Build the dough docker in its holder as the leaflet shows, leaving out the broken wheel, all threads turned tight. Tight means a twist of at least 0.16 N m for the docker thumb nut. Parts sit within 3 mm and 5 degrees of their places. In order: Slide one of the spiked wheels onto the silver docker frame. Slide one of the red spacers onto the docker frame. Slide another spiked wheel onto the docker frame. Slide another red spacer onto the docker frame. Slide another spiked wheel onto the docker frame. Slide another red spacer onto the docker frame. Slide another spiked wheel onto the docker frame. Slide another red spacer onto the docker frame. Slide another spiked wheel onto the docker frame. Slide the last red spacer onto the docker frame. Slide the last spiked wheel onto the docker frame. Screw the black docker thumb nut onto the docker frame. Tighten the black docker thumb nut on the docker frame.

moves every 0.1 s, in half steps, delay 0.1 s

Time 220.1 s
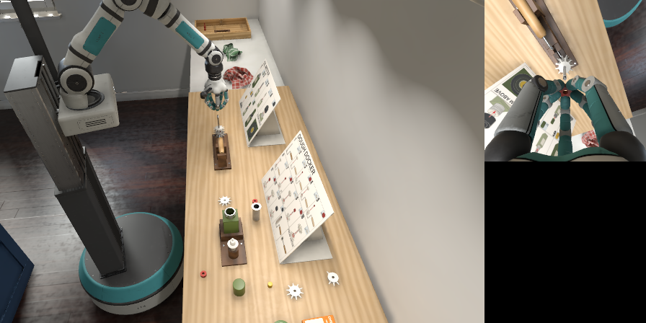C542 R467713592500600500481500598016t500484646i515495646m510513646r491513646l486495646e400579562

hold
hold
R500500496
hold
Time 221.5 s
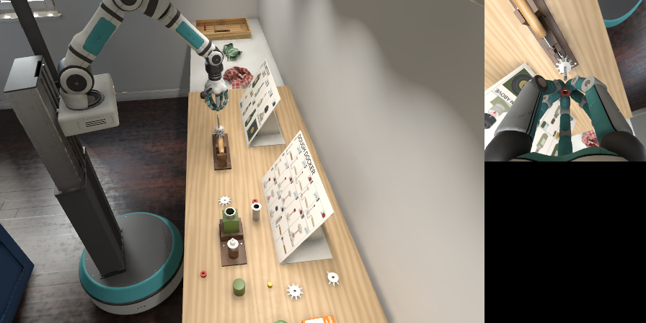C542 R467713592500600500480500598016t500484646i515495646m510513646r491513646l486495646e400579562

R498508496
R498508496
R499508498
R499508498
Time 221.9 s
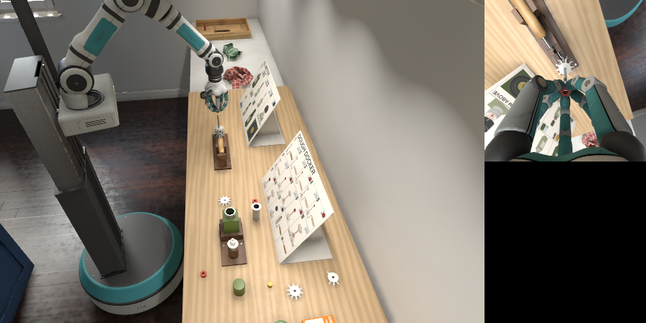C542 R467715592500600500480500598016t500484646i515495646m510513646r491513646l486495646e401580563

R498508496
R498508496
R498508496
R499508498
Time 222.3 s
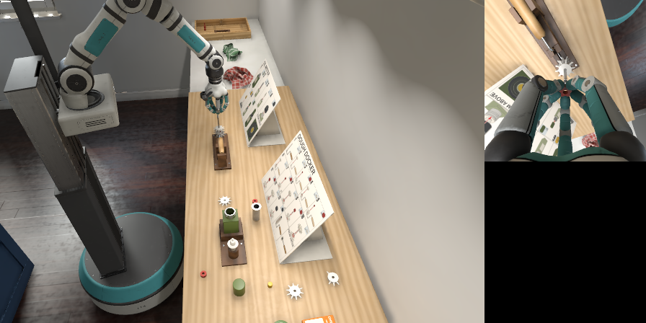C542 R467717591500600500480500598016t500484646i515495646m510513646r491513646l486495646e402582563

R499508498
R499508498
R498508496
R498508496
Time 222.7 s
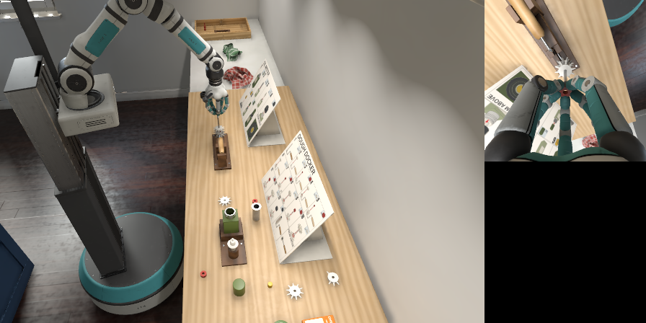C542 R467720592500600500480500598016t500484646i515495646m510513646r491513646l486495646e403583563

R498508496
R499508498
R499508498
R498506496
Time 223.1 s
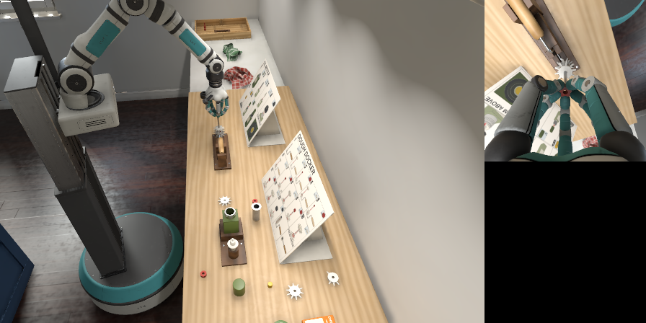C542 R467722592500600500480500598016t500484646i515495646m510513646r491513646l486495646e404584564

R498502496
hold
hold
R497510499
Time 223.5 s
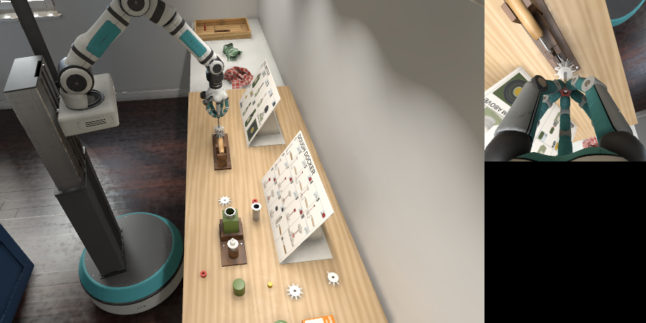C542 R467723591500600500480500598016t500484646i515495646m510513646r491513646l486495646e404584564

R499524498
R499540498
R498552496
R499550498
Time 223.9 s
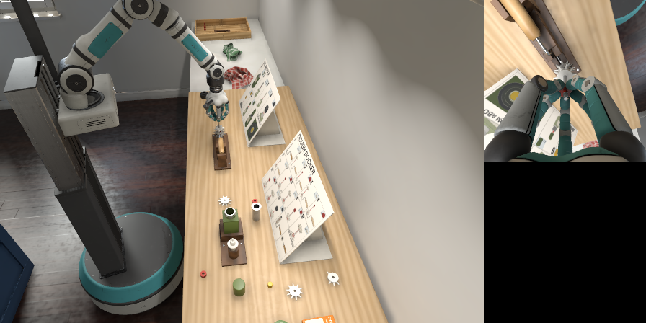C542 R467730592499600500480500598016t500484646i515495646m510513646r491513646l486495646e407588565

R499542498t500507496i491502495m494491494r505492495l508504495
R498532496t500502499i497501499m498497499r502497499l503501499
R498520496t500499500i501500500m500501500r500501500l499500500
R499508498
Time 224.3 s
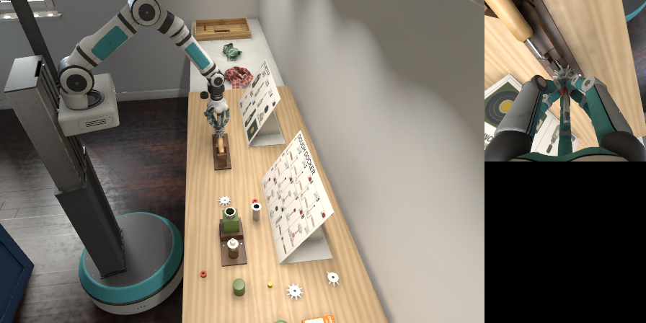C542 R467738592499600500480500598018t500483646i516494646m510514646r490513646l485494646e411594567

R499502498m500500499r500500499
Rt500499499i501500499m501500499r499500499l499500499
Rt500497500i503499500m502502500r498502500l497499500
Rt500494500i505498500m503504500r496505500l494498500
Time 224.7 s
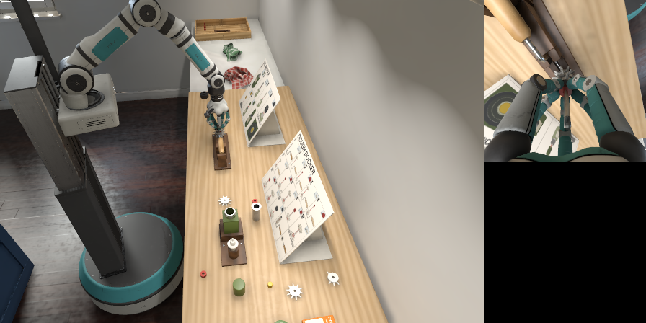C542 R467739592500600500480500598021t500482646i517494646m511515646r490514646l484494646e412595567

hold
Rt500497500
R499494498i502500500l497500500
R499480498t500496500i505499500m503504500r497504500l495499500
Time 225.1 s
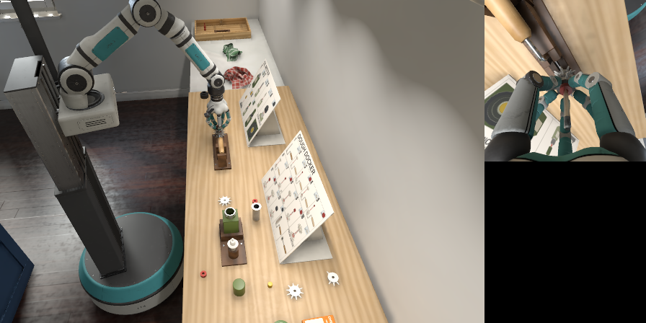C542 R467739592500600500480500598031t500476646i522493646m514519646r486519646l478492646e411595567

R498462496t500492500i508498500m505507500r495506500l492498500
R496436497t500490501i510497501m506509501r494509501l490497501
R498416496t500490501i510497501m506509501r494509501l490497501
R499412494500502500500t500493500
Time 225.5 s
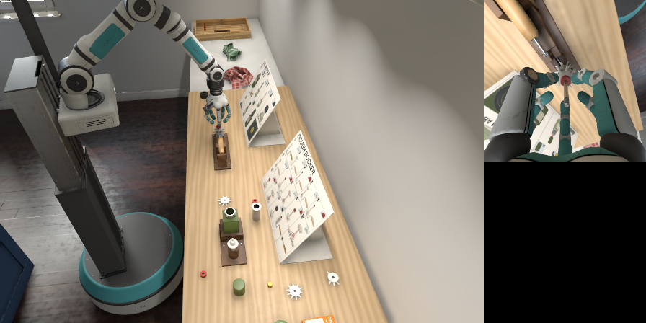C542 R467729592500600500480500598048t500468647i530490647m519526647r481526646l470490646e408589566

R500424485
R503446459500502500500
R506466433500504500500
R509490410501504502500
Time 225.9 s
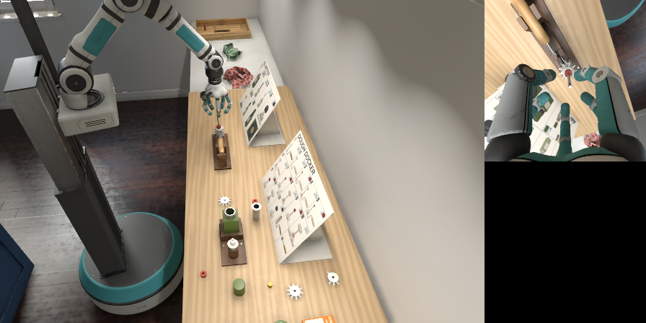C542 R468715586500600500482500598059t500462647i535489647m522530647r478530647l465489647e401580561

R509504396501504502500
R509514392498504501500
R509514392497504499500
R509516392499506498500
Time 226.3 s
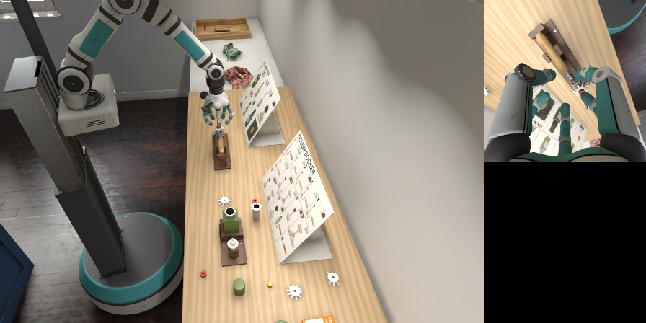C542 R470716564499600500485500599059t500462647i535489647m522530647r478530647l465489647e402578551

R509516392500506500500
R509516392500504500500
R510516394500504500500
R510516394497506499500
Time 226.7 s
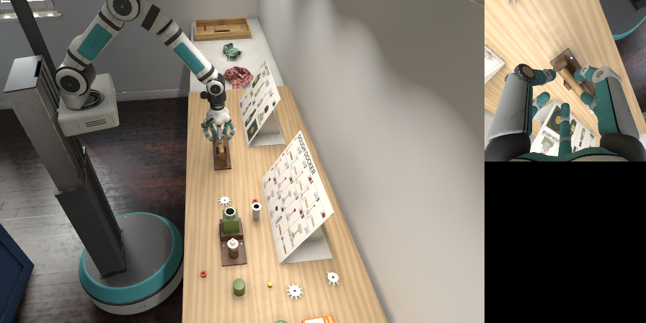C542 R473720541500600501489499599059t500462647i535489647m522530647r478530647l465489647e405580540

R508516395497506499500
R508516395
R508516395500504500500
R509522396500504500500
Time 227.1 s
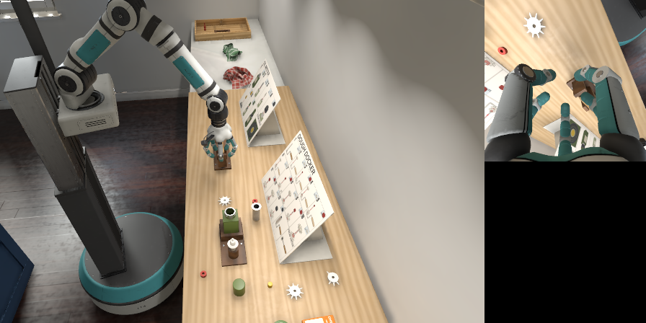C542 R475724518500600500492500600059t500462647i535489647m522530647r478530647l465489647e408584529

R508530399497504499500
R509544405497504499500
R508556414
R504570434
